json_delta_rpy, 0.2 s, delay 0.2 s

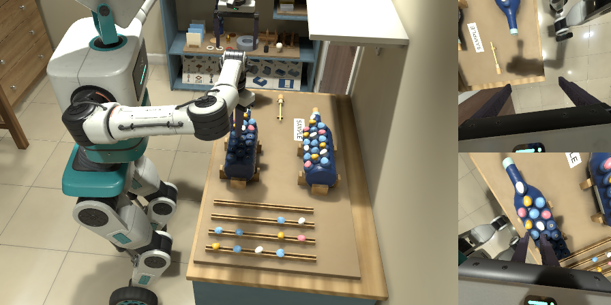R 415 -4 154, 0 0 -100, 72 -70 0, 28. L 431 383 253, 0 0 -100, -99 12 0, 128. Base. Camera 385 -976 988, 1 72 -69, 100 -1 0

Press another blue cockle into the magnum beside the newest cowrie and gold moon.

{"right": {"position": {"x": 7.1, "y": -5.8, "z": -1.7}}}
